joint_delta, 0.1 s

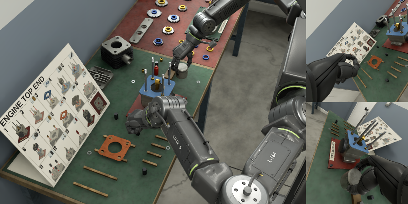R joints 95 60 -123 107 88 -25 -7, 492 -212 904, 0 0 -100, 63 78 0, 43, tips 13 10 105, 20 65 105, 5 66 105, -8 34 48, -18 34 44. L joints 124 80 -121 128 75 -58 36, 457 283 1072, -1 0 -100, -96 27 1, 0, tips 28 -65 79, 24 -92 102, 5 -34 54, -8 -32 49, -18 -32 46. Torso joints 761. Base. Camera 170 928 1954, 25 -64 -73, -93 -37 1

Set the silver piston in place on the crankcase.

R547502541577314406825485t501518497i499490499m500491498r500501499l500501499 L499501499500498501500500t500500500i500499500m500500500r500501500l500500500 B500500500
